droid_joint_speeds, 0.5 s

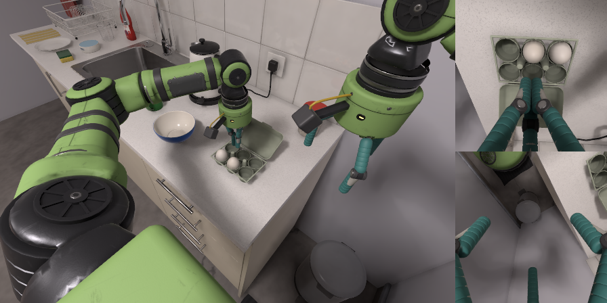R joints 112 2 -86 84 -69 97 -96, 407 76 296, 0 0 -100, 0 100 0, 102. L joints 64 67 -62 105 81 -93 65, 458 338 122, 5 -3 -100, -50 86 -5, 2. Torso joints 822. Camera 108 53 580, 49 45 -74, 68 -74 0

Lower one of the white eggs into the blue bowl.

[0.00, 0.00, 0.00, 0.00, 0.00, 0.00, 0.00, 0.00, 0.00, -0.01, 0.00, 0.00, 0.00, -0.02, 0.00, 1.00, 0.000]
